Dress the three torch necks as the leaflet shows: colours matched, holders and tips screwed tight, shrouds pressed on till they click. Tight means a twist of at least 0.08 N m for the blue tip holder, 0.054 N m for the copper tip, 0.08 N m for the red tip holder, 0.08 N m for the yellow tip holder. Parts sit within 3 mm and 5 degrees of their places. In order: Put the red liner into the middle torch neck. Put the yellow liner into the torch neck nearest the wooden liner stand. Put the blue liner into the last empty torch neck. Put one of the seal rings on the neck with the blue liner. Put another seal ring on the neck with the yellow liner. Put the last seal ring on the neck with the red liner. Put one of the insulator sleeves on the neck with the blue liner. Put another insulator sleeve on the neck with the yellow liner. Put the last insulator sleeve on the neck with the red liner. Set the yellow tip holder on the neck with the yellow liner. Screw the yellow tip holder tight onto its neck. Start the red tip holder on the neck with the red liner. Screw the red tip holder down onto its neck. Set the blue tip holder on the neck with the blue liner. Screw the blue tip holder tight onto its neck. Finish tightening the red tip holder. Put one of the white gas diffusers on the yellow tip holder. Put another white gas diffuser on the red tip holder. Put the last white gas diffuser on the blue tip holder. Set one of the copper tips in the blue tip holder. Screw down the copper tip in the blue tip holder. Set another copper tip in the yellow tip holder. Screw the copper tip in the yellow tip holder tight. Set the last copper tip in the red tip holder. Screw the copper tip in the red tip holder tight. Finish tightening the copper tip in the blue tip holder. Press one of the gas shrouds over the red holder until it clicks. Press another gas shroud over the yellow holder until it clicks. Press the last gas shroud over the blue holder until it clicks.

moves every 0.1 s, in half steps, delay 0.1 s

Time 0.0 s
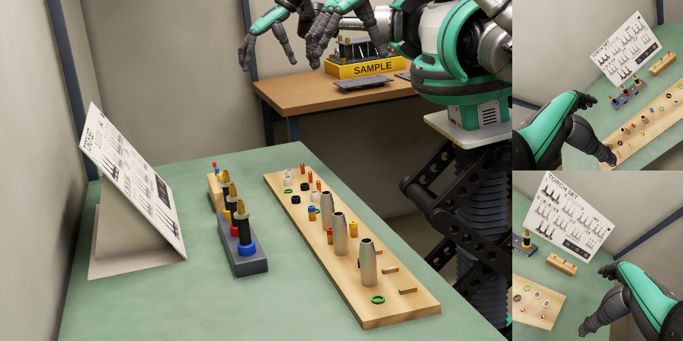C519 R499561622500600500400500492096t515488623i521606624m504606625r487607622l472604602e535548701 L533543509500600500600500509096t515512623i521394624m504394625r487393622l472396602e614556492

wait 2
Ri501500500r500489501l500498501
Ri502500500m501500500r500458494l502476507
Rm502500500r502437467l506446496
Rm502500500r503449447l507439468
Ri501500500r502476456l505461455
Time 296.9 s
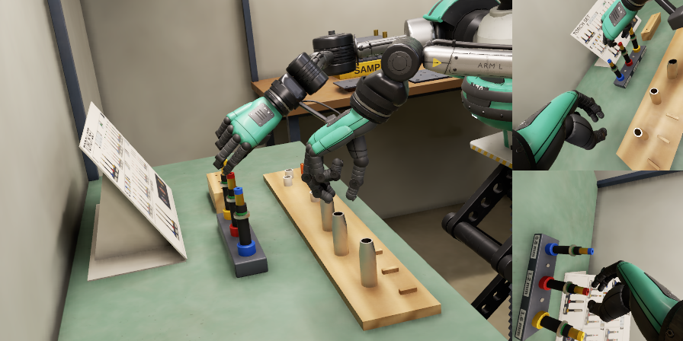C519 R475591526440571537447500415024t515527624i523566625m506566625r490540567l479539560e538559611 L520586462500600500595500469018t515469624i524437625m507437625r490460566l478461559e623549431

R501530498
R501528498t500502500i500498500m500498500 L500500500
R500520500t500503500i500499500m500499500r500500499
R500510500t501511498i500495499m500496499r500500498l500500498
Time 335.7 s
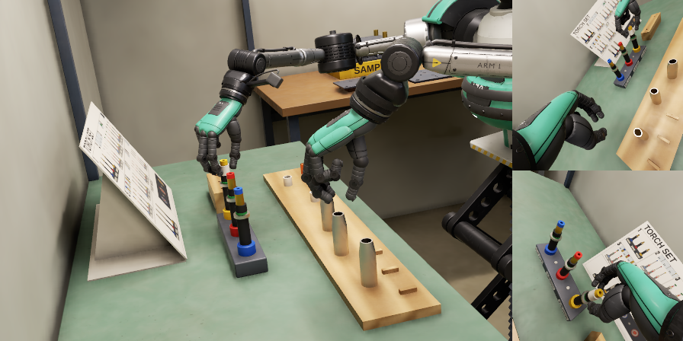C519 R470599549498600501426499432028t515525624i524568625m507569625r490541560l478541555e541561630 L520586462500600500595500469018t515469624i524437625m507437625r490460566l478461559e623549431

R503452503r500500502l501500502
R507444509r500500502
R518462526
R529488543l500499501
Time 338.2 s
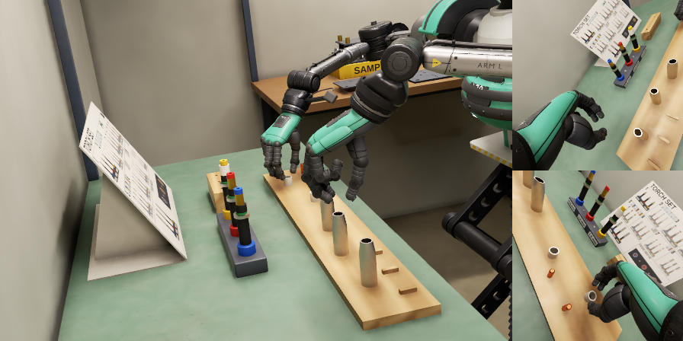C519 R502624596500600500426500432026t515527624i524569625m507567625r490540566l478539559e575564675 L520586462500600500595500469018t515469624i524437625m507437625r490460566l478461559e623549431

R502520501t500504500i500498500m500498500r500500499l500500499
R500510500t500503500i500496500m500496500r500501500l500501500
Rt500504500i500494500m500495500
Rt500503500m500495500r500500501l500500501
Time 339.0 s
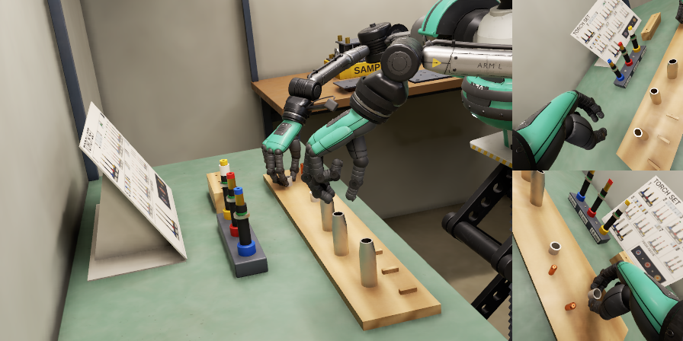C519 R502627596500600500426500433016t515529624i524560626m507561626r490540566l478539560e575565675 L520586462500600500595500469018t515469624i524437625m507437625r490460566l478461559e623549431

Rt501508498i499499499m500496499r500500498l501500499
Rt501508499m500497499r500500497l501500497
R500498500t501506499
R500484500r500500497l500500497
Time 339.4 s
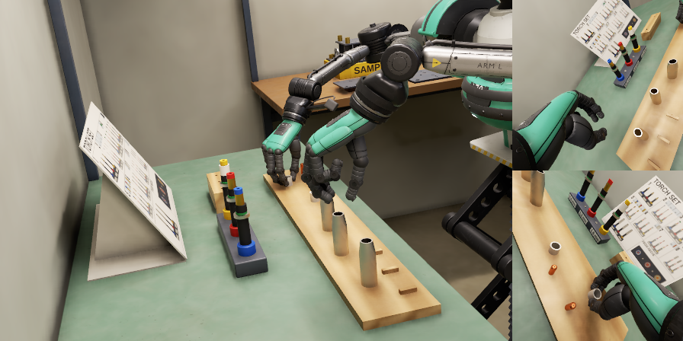C519 R502627596500600500426500433015t515531624i523561625m507560626r490540564l479539558e575565675 L520586462500600500595500469018t515469624i524437625m507437625r490460566l478461559e623549431

R499466497t500506498i500497499m499497498r500500497l500500497
R495440490500496500500
R491422478500494500500r500501497l501501498e482482491
R485420460500492500500m500497499
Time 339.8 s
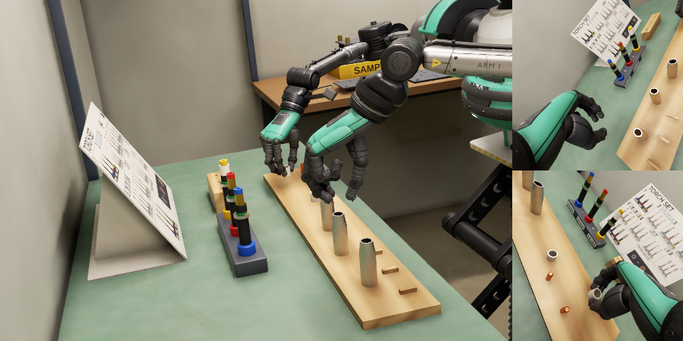C519 R501618595499600500427500432014t515531624i524560625m506560625r490540561l479539555e575564675 L520586462500600500595500469018t515469624i524437625m507437625r490460566l478461559e623549431

R478428445501490498500l500501499
R473438430501488498500t500506499r500501498l500501499
R468444420500486500500l500501499
R467454413500486500500t500507499m500496499l500501499
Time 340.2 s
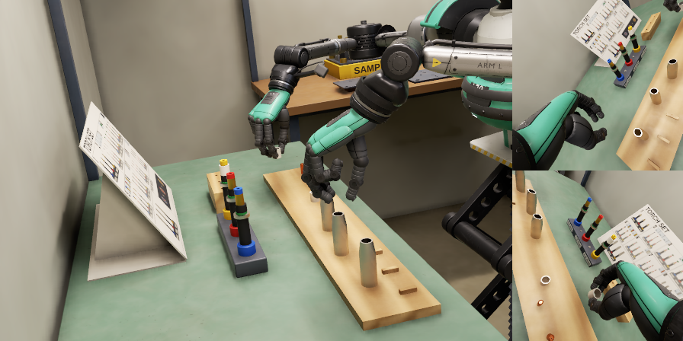C519 R497604582500600500432500427014t515531624i524560625m506560625r490541559l479541553e565562668 L520586462500600500595500469018t515469624i524437625m507437625r490460566l478461559e623549431

R466458408499486502500r500501499
R464460407499486502500t500508498i499497499l500500499
R464462407499486502500r499501498l500500499e442486416
R463464405499486502500e448480412
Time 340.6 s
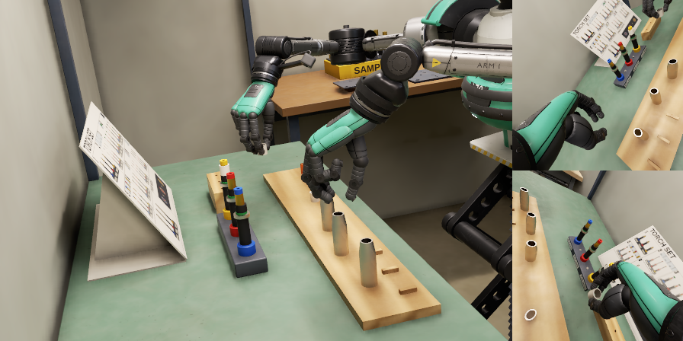C519 R489595563500600500440500420014t515531624i524560625m506560625r490542558l478541552e551562653 L520586462500600500595500469018t515469624i524437625m507437625r490460566l478461559e623549431

R463466405499486502500
R463468405497488501500
R463470407497488501500
R465482412499488502500
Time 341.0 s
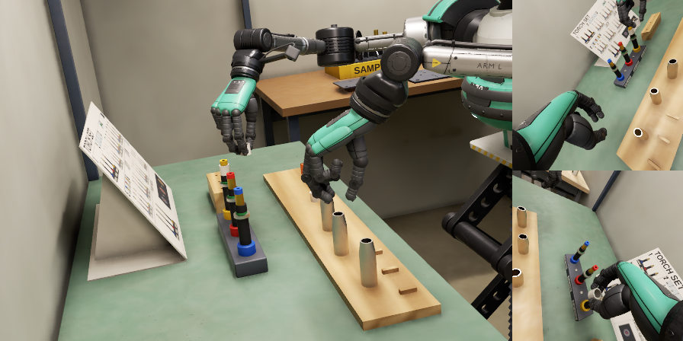C519 R481588543500600500448500414014t515532624i524561625m506560626r489543556l478541552e541558634 L520586462500600500595500469018t515469624i524437625m507437625r490460566l478461559e623549431

R468494420499490502500
R476510440499494502500
R483518459
R490516481
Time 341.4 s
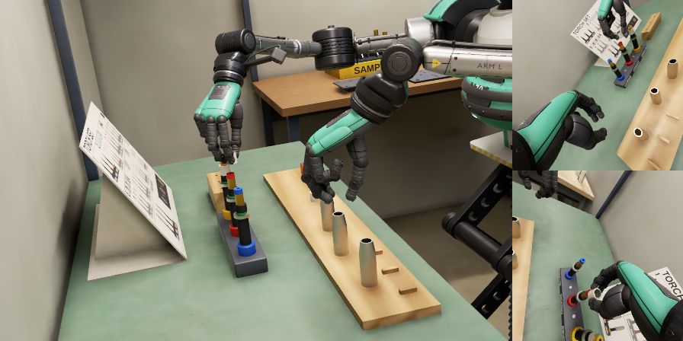C519 R475588528501600500454500411014t515532624i524561625m506560626r489543556l478541552e538556614 L520586462500600500595500469018t515469624i524437625m507437625r490460566l478461559e623549431

R496506494
R499502502499500502500
hold
hold
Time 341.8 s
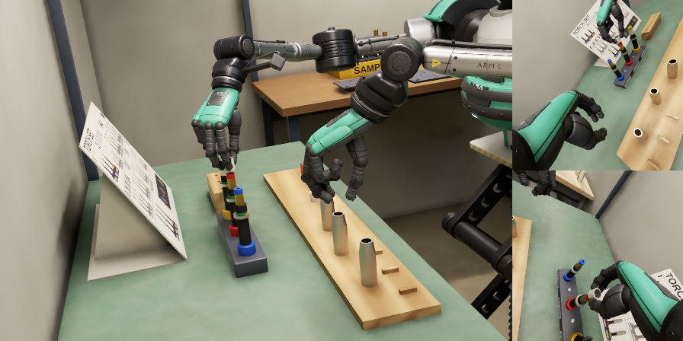C519 R474590527500600500454500411014t515532624i524561625m506560626r489543556l478541552e538557611 L520586462500600500595500469018t515469624i524437625m507437625r490460566l478461559e623549431

hold
R502506501501500503500
R502510501502500507500
R501512503502500505500
R499508502501506503500
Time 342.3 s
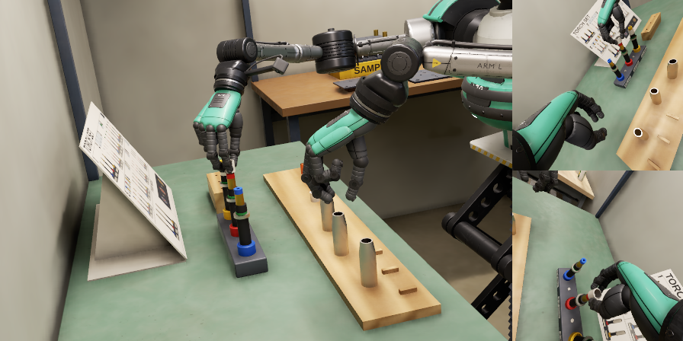C519 R474591527497600500454499411014t515532624i524561625m506560626r489543556l478541552e538558612 L520586462500600500595500469018t515469624i524437625m507437625r490460566l478461559e623549431

R500506500502532501500e500488511
R501504498502562501500
R503500499500578500500
R503500499500580500500
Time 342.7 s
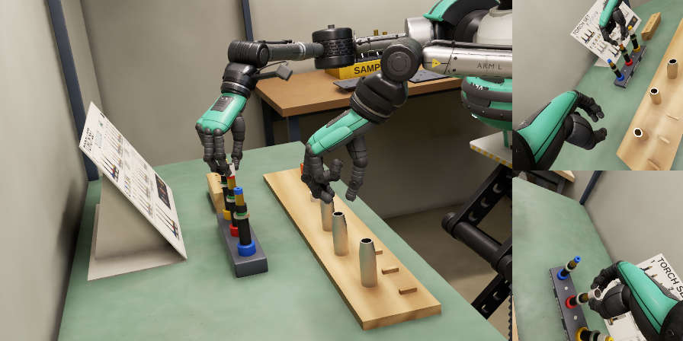C519 R474593527497600503430500428014t515532624i523561625m506560626r489543556l478541552e538556613 L520586462500600500595500469018t515469624i524437625m507437625r490460566l478461559e623549431

R501500498500580500500
R499502497500576500500
R498502499500548500500
R500502500502518501500
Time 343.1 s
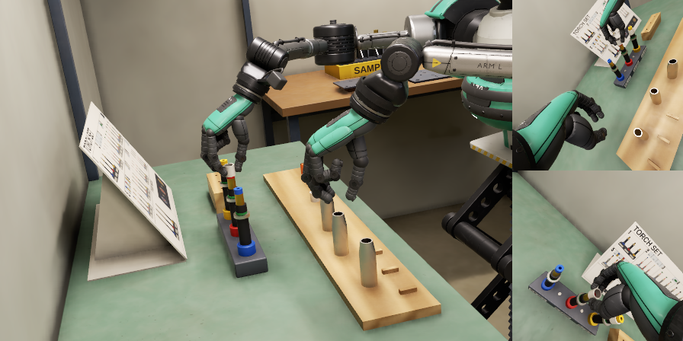C519 R474593526499600503403499475014t515532624i523561625m506560626r489543556l478541552e538553608 L520586462500600500595500469018t515469624i524437625m507437625r490460566l478461559e623549431

hold
R502500501
hold
hold
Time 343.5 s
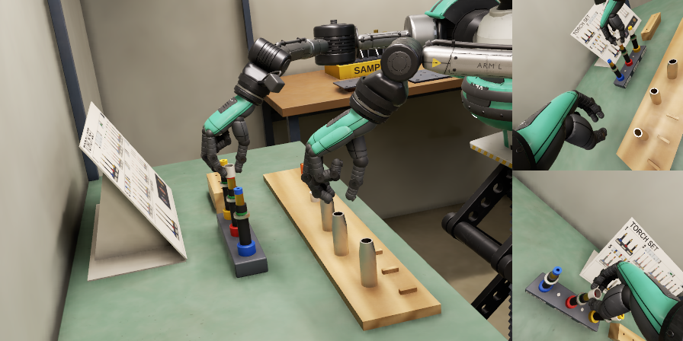C519 R475593527498600504402499478014t515532624i523561625m506560626r489543556l478541552e538553606 L520586462500600500595500469018t515469624i524437625m507437625r490460566l478461559e623549431

R500516500e500500500
R500530500
R500532500
R500526500498502499500t499506498i500497499l500500499
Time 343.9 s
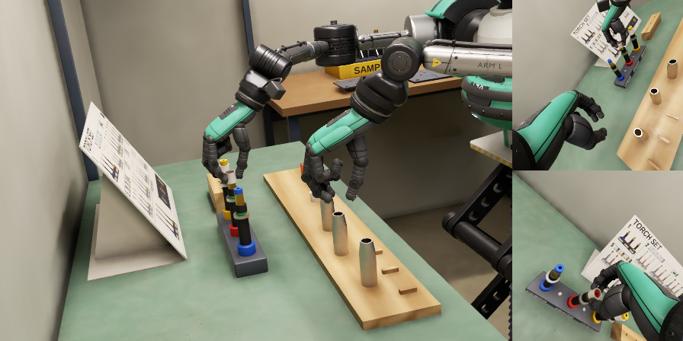C519 R475597526498600504402499478014t515532624i523561625m506560626r489543556l478541552e538553606 L520586462500600500595500469018t515469624i524437625m507437625r490460566l478461559e623549431

R500512500500504500500t500502500i500499500m500499500l500500499
R502504501500508500500t500499500i500501500m500501500l500500501
Rt500499500i500502500m500502500l500500501
Rt500498500i500502500m500502500
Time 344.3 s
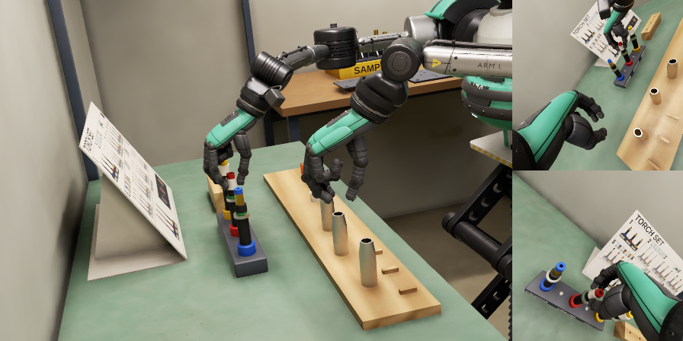C519 R475600526499600503402499482016t515530625i524561625m506561626r489543556l478541551e538555606 L520586462500600500595500469018t515469624i524437625m507437625r490460566l478461559e623549431

Rt500498500i500503500m500503500
Rt500495500i500506500m500507500r500499501l501500501
R500498500r500500503l500500503
Ri500504500r500499504l501498505
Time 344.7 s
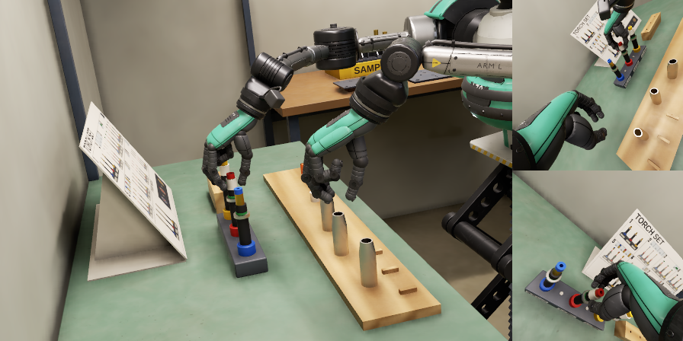C519 R475600526499600503402499482024t514527624i524566625m506567626r489542557l478541552e538555606 L520586462500600500595500469018t515469624i524437625m507437625r490460566l478461559e623549431

Rr501497504l501499503
R500496500r501498506l501500503
R500484500t501500500r500499505l501500502
R500468500l500500502
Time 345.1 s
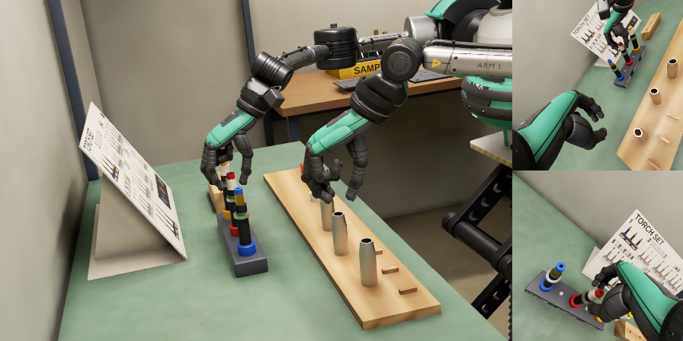C519 R475600526499600503402499482029t514525624i524569625m506569626r490540563l478540557e538555606 L520586462500600500595500469018t515469624i524437625m507437625r490460566l478461559e623549431

R503450503
R508442507500496500500r500500501l500499501
R522460521500486500500
R537486538498478499500e499494570
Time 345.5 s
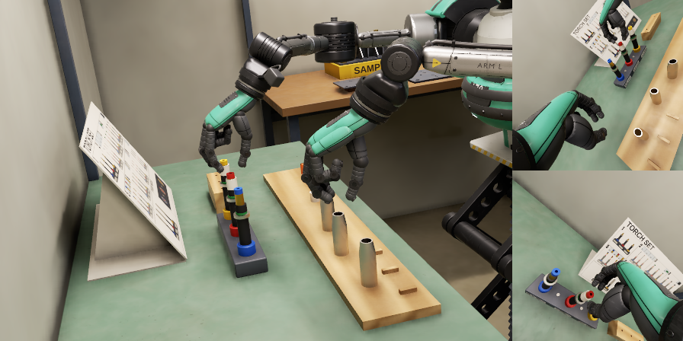C519 R476589527498600503402499480029t515525624i524569625m506569626r490540566l478540559e538551607 L520586462500600500595500469018t515469624i524437625m507437625r490460566l478461559e623549431

R552512554499474497500l501500501
R564524567499472497500
R571532572499472497500
R573536573499472497500
